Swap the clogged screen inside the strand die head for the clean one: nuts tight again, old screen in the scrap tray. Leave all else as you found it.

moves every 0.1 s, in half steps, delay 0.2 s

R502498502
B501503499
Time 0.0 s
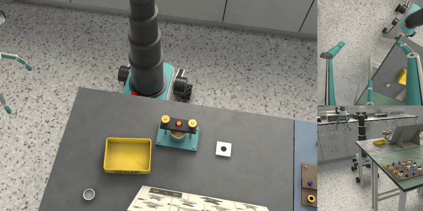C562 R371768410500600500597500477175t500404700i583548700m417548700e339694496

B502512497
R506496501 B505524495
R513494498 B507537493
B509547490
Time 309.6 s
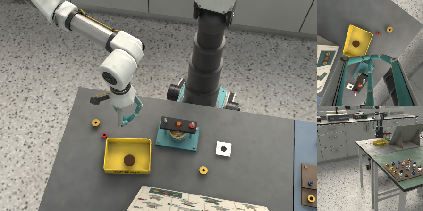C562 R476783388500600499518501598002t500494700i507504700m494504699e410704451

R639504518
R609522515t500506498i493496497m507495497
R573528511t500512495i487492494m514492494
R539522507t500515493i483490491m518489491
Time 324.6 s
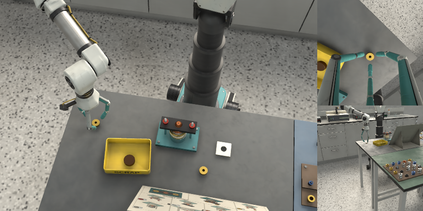C562 R437816402501600499501501600044t500472699i524514699m476515700e404705479

hold
hold
R504504501
R504510503
R504516503
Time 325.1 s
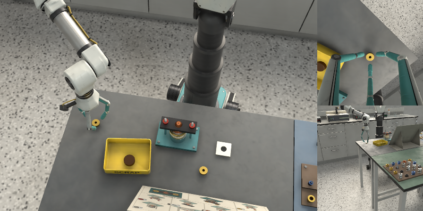C562 R437816402501600500501500600044t500472699i524514699m476515700e404705479

R504518503
R502518500
R502514500
R502510500
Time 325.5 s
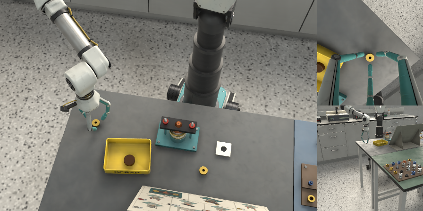C562 R438819402501600500501500600044t500472699i524514699m475515700e404707478

hold
hold
Rt500503500i498499500m503498499
Rt500505500i496498500m505497500
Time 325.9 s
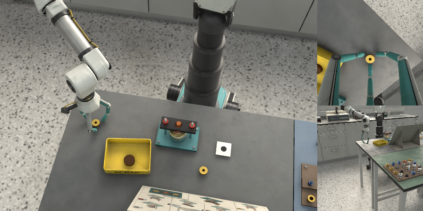C562 R438820402501600500501500600044t500472699i524514699m476515700e405707478

Rt500505500
Rt500505500i496498500m504497500
Rt500505500i496498500m505497500
Rt500505500i496498500m505497500
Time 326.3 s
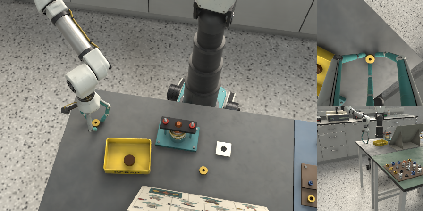C562 R438820402501600500501500600033t500478699i520512699m480512700e405707478

Rt500505500i496498500m505497500
Rt500501500i499499500m502499500
Rt500507498i491495497m509494497
Rt500513495i484490494m517490493
Rt500517494i479487492m522487491
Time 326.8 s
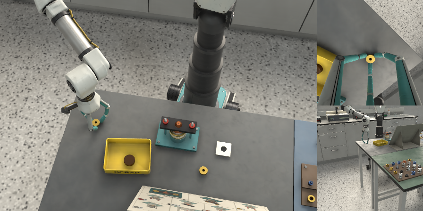C562 R438820402501600500501500600027t500481700i518511700m483510700e405707478

hold
Ri479487492
hold
hold
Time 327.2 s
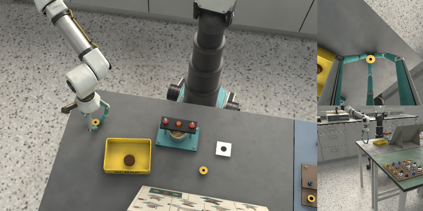C562 R438821402501600500501500600024t500483699i517510699m485509699e405707478

R502494500
R502490500
R502486500
R502484500
R502484502
R502484502
hold
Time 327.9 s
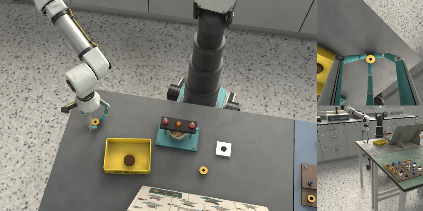C562 R438819402501600500501500600024t500483699i517510699m484509699e404707479

R502490500
hold
hold
hold
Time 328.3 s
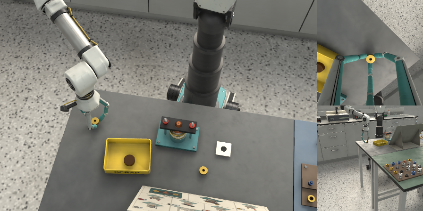C562 R437818402501600500501500600024t500483699i517510699m484509699e404706479

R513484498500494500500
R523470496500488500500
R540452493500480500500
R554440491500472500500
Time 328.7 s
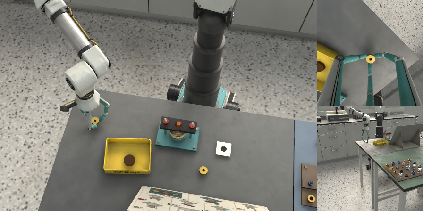C562 R439816402501600500499501600024t500483699i517510699m484509699e404706479

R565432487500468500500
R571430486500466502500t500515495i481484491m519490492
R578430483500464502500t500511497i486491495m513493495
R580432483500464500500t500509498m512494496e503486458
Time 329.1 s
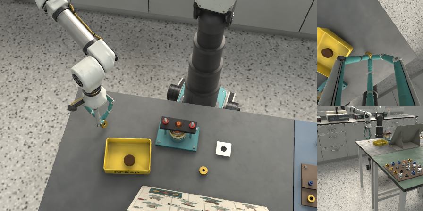C562 R447806400501600499483501599000t500493696i505502695m496501695e404704476

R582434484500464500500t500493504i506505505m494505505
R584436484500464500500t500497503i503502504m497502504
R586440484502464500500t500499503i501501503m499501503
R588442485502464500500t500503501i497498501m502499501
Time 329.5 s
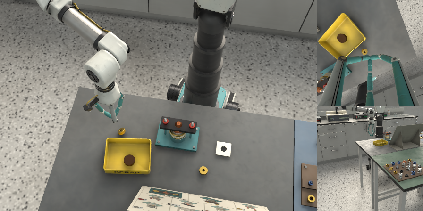C562 R460796397500600499464501593006t500489699i508505699m493504699e405703468

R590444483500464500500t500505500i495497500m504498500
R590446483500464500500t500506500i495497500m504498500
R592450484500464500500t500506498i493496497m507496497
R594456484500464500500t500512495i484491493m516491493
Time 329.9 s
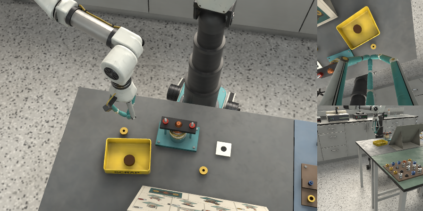C562 R473788394501600499446501584000t500494700i506503700m495503700e408703457

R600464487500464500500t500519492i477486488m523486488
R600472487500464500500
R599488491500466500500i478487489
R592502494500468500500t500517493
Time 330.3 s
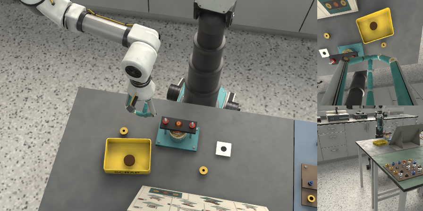C562 R488782392501600499431501572000t500496699i504503700m496503700e413703444

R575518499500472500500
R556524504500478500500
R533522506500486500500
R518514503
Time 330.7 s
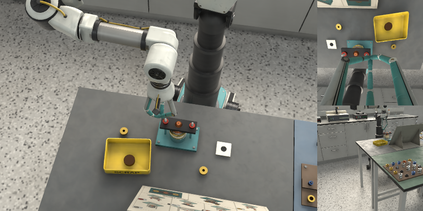C562 R500783391500600500420500560000t500496699i504503700m496503700e420706434

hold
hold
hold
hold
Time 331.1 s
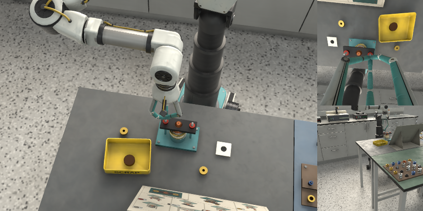C562 R502785391500600500418501558000t500496699i504503700m496503700e421707433

R487488504500504500500t500513494i481489490m519489490
R467482504500508500500t500499498i496498496m503498496
R432490504500514500500t500483500i513507499m486507499
R401508507500520500500t500478501i519511500m480511500
R383532508500524500500
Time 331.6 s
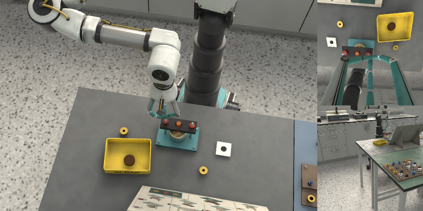C562 R498784391501600500420501561002t500491698i506503698m494503698e418706437

R377554509500526500500
R383576510500526500500
R393590508500528502500
R412606507500526502500
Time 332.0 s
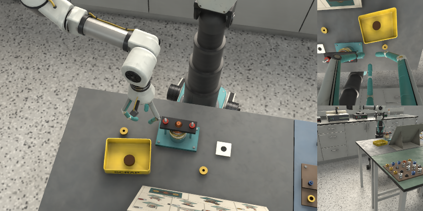C562 R479791392501600500429501571041t500473700i523513699m476513699e410705452

R430612506500526502500e492526545
R453606504500522502500
R473586503498518502500
R489556502
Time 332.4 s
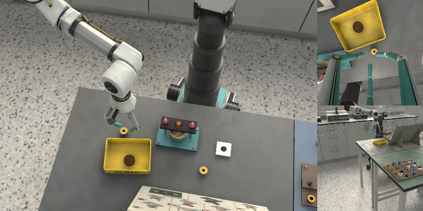C562 R466808393501600500440500580042t500473700i523513699m476514699e409709459

R498530502498506500500
hold
hold
hold
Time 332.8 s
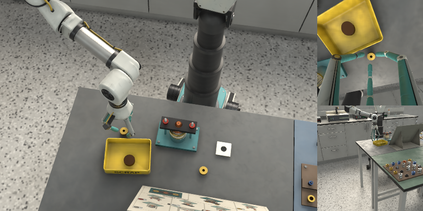C562 R465816393501600500444501583042t500473700i523513699m476514699e410712460

hold
R502486500500508500500
R502476500500520500500
R502470500500552500500
R502472502500586500500
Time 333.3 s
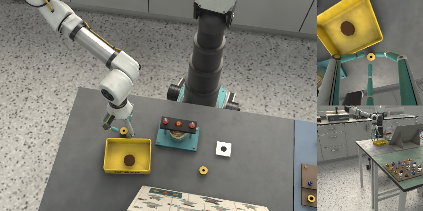C562 R465815393501600500446501584042t500473700i523513699m476514699e410712461

R502480502502618500500
R502488502502636500500
R500500502502646500500
R502512502502650500500
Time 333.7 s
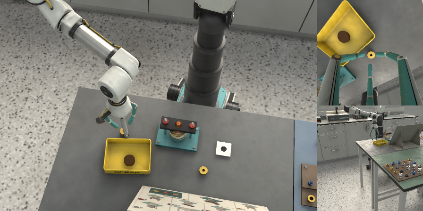C562 R465811393501600500489501599042t500473700i523513699m476514699e410713463

R500522502500644500500
R502528502500632500500e510530514
R502532502500600500500
R502534500500568500500
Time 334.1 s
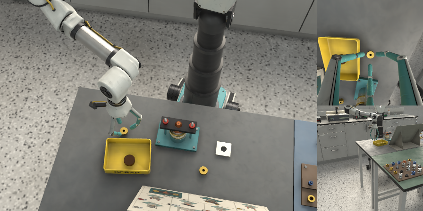C562 R464813393501600500563500578042t500473700i523513699m476514699e411719465

R504530501500538500500
R502522500
R502514500
R502508502t500503500i498499500m502499500
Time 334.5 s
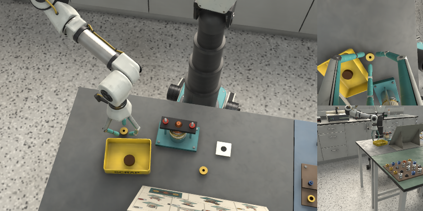C562 R465819393501600500587499549042t500473700i523513699m476514699e413722465

Rt500505500i493496500m507497500
Rt500505500i496498500m509495500
Rt500505500i496498500m503498500
Rt500505500i496498500m503498500
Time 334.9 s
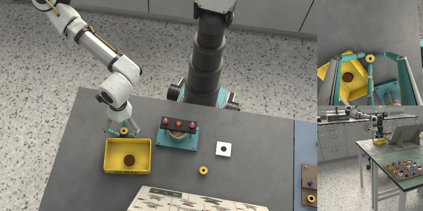C562 R464820394501600499588499548033t500477700i519511699m480512699e413723465

Rt500506498i493496498m505497498
Rt500513495i482489493m517490494
Rt500520492i473484488m526485489
Rt500516495i479486491m520489492
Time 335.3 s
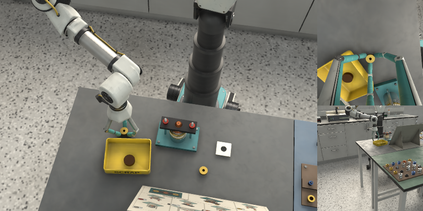C562 R464820394501600499588499548025t500481699i517510699m484509699e413723466

Rt500515495
hold
hold
R502496500
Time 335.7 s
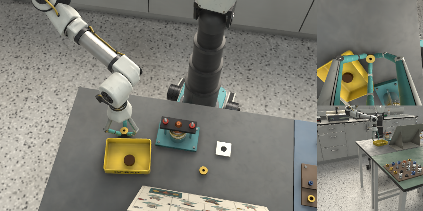C562 R464820394501600499588499548024t500482698i516510699m485509698e413723466

R502492500
R502488500
R502484500
R502484502
R502484502
hold
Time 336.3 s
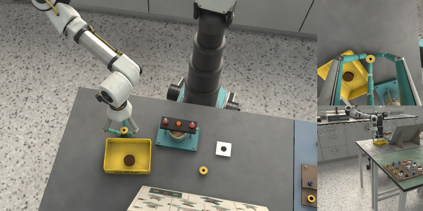C562 R464819393501600499588500548024t500482698i516510699m485509698e413722466

hold
R504494501
hold
hold
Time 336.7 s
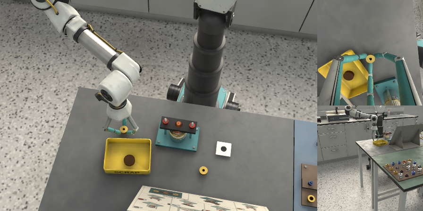C562 R464818394501600499588500548024t500482698i516510699m485509698e412721466

Rt500514496i479485491m520489492
R502494500
R504480503500494500500
R506460503500486500500
R512436502500476502500
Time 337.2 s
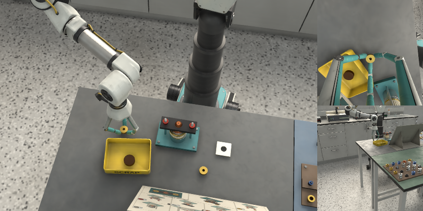C562 R465817394501600499588499548024t500482698i517510699m485509698e412721466

R522416500500466502500
R535404498500462500500
R545400496502458500500
R556404495502458500500t500517495i476484489m522488491
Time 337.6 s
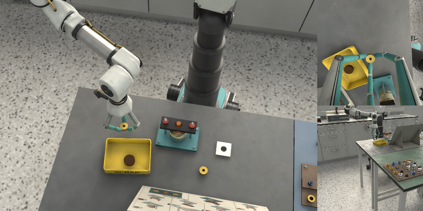C562 R466808394500600499581500559024t500481698i517510699m485509698e411717464

R564408493502456500500t500519493i473482487m525486489
R574416493500458500500t500522492i470480485m528484487
R581422490500458500500
R591434491500458500500
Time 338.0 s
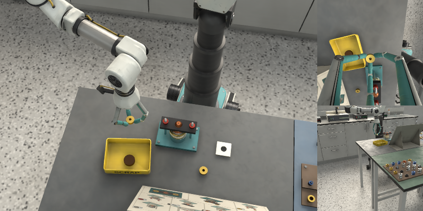C562 R475793393501600500565500576024t500482698i517509699m486509698e411713457

R597446490500456500500t500514496i478485491m519489493
R601468493500458500500i479486491m518489493
R600488497500460500500
R585506501500466500500
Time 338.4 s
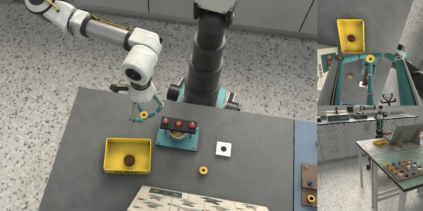C562 R488783391501600499546500589024t500481698i517509699m486509698e416713445

R564518505500472500500t500517494i476484489m522488491
R540518505t500515495i478486490m519489492
R522514504i479486491
hold
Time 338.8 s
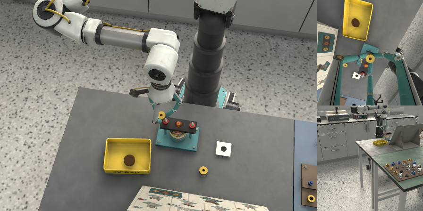C562 R501784391501600500529500596024t500481699i517509699m486508698e423716437

hold
hold
hold
R502500500
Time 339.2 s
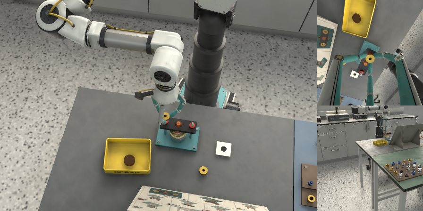C562 R502786391501600500527500596024t500481699i517509699m485508698e423717437

R502504500
R502506500
R504508503
R504510503
R504512503
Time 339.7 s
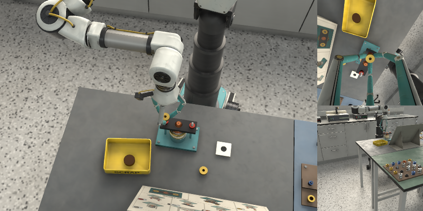C562 R502787391501600500527500596024t500481699i517509699m485508698e423717437

R504514501
R502514500
R502510500
hold
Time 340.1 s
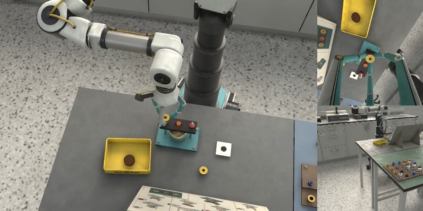C562 R502789391501600500527500596024t500481699i517509699m485508698e423718438

hold
hold
R502498500500518502500t501514496i480485491m518489493
R502498500500544500500
R502498500500584500500t501515495i478485490m519488492
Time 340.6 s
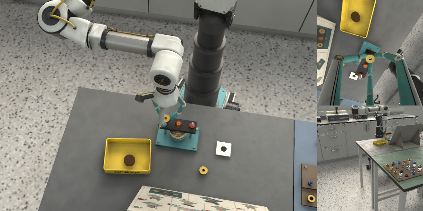C562 R503790391501600500527500596024t500481699i517509699m485508698e424719438

R502498500500622500500t501517495i476484489m521487491e505528517
R502500500500646500500t501512497i481488493m515490494
R502500500502660500500
R502500502502664500500t501513496i481487492m516490494
